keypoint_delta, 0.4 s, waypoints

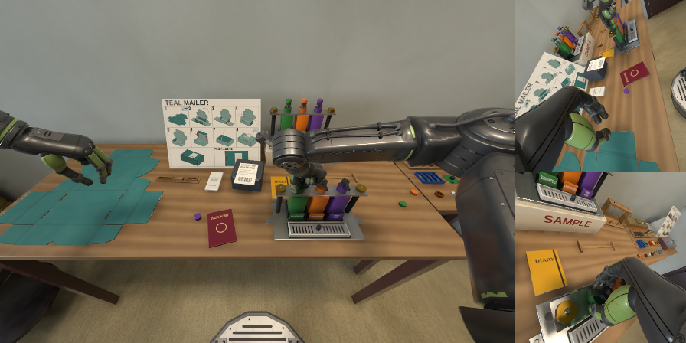R 133 394 355, 0 100 0, 76 0 65, 23, tips 15 27 124, 25 65 125, 6 66 125, -10 42 56, -22 42 51. L -397 299 294, 0 100 0, -88 0 -47, 14, tips 15 -32 124, 23 -61 126, 7 -61 125, -10 -40 66, -21 -39 59. Base. Head 0 43. Camera 536, 0 68 73, 100 0 0

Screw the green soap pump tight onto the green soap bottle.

R500500500506500520495500479t503520494i497488496m500491496r499501500l501499500 L500500500500499500500499500t500500500i500499500m500499499r500500500l500500500 B500500500 E500500
